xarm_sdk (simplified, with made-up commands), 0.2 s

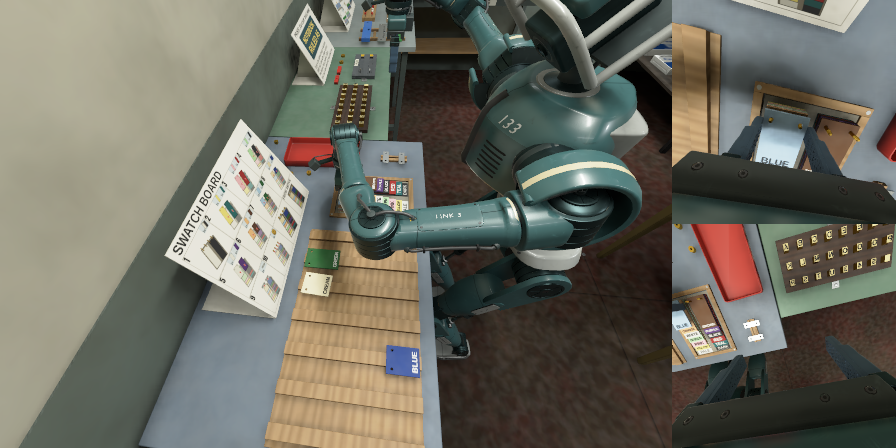R 333 -377 1088, 0 0 -100, -1 -100 0, 110. L 442 -34 845, 0 1 -100, 0 -100 -1, 57. Base. Camera 361 584 1515, 12 -60 -79, -99 -13 -5
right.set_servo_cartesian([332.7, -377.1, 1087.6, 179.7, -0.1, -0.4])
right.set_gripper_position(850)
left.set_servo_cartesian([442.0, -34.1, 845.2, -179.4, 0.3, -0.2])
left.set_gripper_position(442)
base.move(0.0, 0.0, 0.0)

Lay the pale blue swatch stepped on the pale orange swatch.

right.set_servo_cartesian([332.7, -377.2, 1087.6, 179.8, -0.1, -0.4])
left.set_servo_cartesian([442.0, -34.1, 841.2, -179.6, 0.2, -0.3])
left.set_gripper_position(356)
base.move(-0.1, 0.0, 0.0)
